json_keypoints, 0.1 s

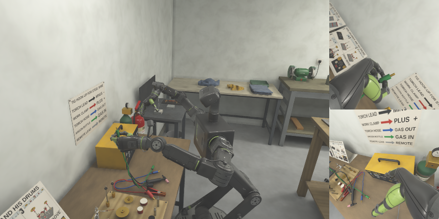R 411 -233 322, -7 73 -68, 95 -16 -27, 96, tips 15 -12 123, 21 104 125, 4 106 126, -13 107 122, -28 101 104. L 611 258 425, 52 -86 -6, -86 -52 0, 2, tips 18 -33 107, 19 -55 108, 7 -45 62, -10 -43 56, -22 -42 51. Base. Camera 529 1232 947, -14 -91 -38, -99 15 1
{"right": {"points": [419.0, -321.1, 402.8, 356.0, -223.7, 337.2, 466.1, -242.5, 306.0], "thumb": [15.0, -12.1, 123.0], "index": [20.8, 103.8, 124.9], "middle": [3.9, 106.3, 125.5], "ring": [-12.8, 107.3, 121.9], "little": [-27.8, 101.3, 103.9]}, "left": {"points": [549.3, 360.4, 431.9, 601.7, 252.1, 425.3, 620.5, 263.5, 425.3], "thumb": [17.8, -33.0, 106.9], "index": [18.6, -55.1, 108.1], "middle": [6.5, -44.8, 62.2], "ring": [-10.5, -42.9, 55.7], "little": [-21.9, -41.8, 50.9]}, "base": [0.0, 0.0, 0.000]}

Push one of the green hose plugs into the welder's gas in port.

{"right": {"points": [418.1, -320.3, 403.0, 355.2, -222.8, 337.5, 465.3, -241.6, 306.3], "thumb": [14.9, -12.3, 123.7], "index": [20.8, 105.3, 124.7], "middle": [4.0, 106.0, 125.4], "ring": [-12.9, 107.2, 122.0], "little": [-28.4, 104.0, 102.5]}, "left": {"points": [559.9, 332.7, 431.7, 609.3, 223.2, 425.1, 626.8, 232.9, 425.0], "thumb": [20.2, -53.6, 94.5], "index": [24.6, -30.1, 86.1], "middle": [6.6, -44.6, 62.9], "ring": [-10.7, -43.2, 55.5], "little": [-21.1, -40.9, 51.1]}, "base": [1.0, 6.2, 0.034]}
